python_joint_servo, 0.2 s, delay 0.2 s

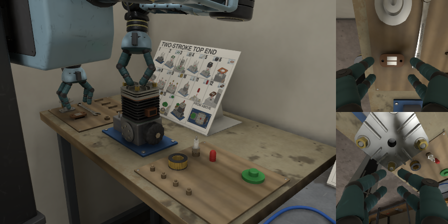R joints 81 10 -90 100 -84 100 -35, 318 9 206, -26 -18 -95, 58 -81 -1, 19, tips 18 -17 131, 19 18 131, -19 18 131, -19 -18 131. L joints 90 80 -124 115 -106 59 28, 359 360 63, 0 0 -100, 98 -21 0, 64, tips 18 40 131, 19 -40 131, -19 -40 131, -19 40 131. Torso joints 843. Base. Camera -278 -561 412, 74 57 -34, 61 -79 0
right.servo_j([1.410, 0.181, -1.571, 1.743, -1.471, 1.747, -0.607])
right.gripper.move(0.019)
right.move_thumb(0.018, -0.017, 0.131)
right.move_index(0.019, 0.018, 0.131)
right.move_middle(-0.019, 0.018, 0.131)
right.move_ring(-0.019, -0.018, 0.131)
left.servo_j([1.565, 1.391, -2.172, 2.004, -1.857, 1.024, 0.485])
left.gripper.move(0.064)
left.move_thumb(0.018, 0.040, 0.131)
left.move_index(0.019, -0.040, 0.131)
left.move_middle(-0.019, -0.040, 0.131)
left.move_ring(-0.019, 0.040, 0.131)
torso.move(0.843)
base.move(0.000, 0.000, 0.000)

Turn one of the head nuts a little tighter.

right.servo_j([1.396, 0.176, -1.588, 1.731, -1.490, 1.731, -0.618])
right.move_thumb(0.018, -0.018, 0.131)
